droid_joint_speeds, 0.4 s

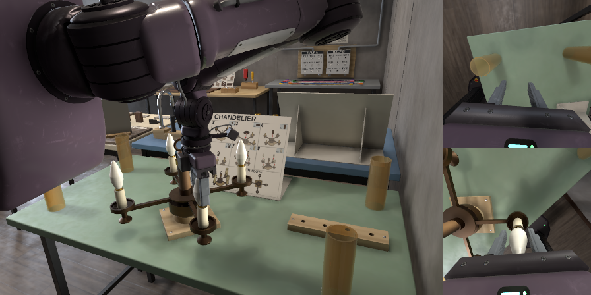R joints 105 48 -121 131 -68 -5 34, 340 -173 963, 1 1 -100, -71 -71 -1, 45. L joints 113 58 -124 85 -77 13 9, 511 405 1018, 0 0 -100, 96 -26 0, 46. Torso joints 805. Base. Camera -231 -474 1308, 87 37 -33, 37 -93 -5

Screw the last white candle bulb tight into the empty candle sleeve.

[0.15, -0.09, -0.15, 0.01, 0.10, 0.05, -2.06, 0.59, 0.01, 0.00, 0.00, 0.00, -0.01, 0.00, 0.00, 0.58, -0.003, 0.000, 0.000, 0.000]
